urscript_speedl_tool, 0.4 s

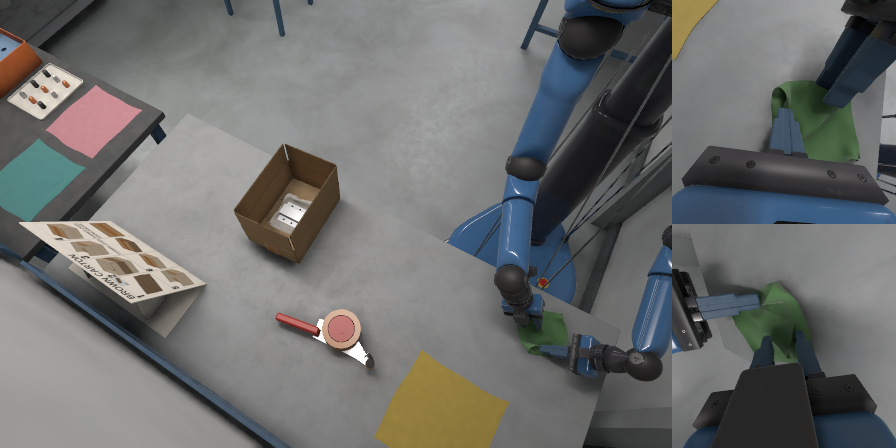R 484 1205 259, 46 84 -28, -81 53 25, 33. L 517 1217 185, -62 74 26, 34 -5 94, 0. Base. Camera 1239, -4 90 43, 100 5 0

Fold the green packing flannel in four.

speedl(in_tool([0.001, -0.007, 0.002, 0.00, 0.00, 0.00]), a=5) # right
rq_move(165) # right
speedl(in_tool([0.000, 0.000, 0.002, 0.00, 0.00, 0.00]), a=5) # left
rq_move(255) # left
set_base([0.000, 0.000, 0.000])
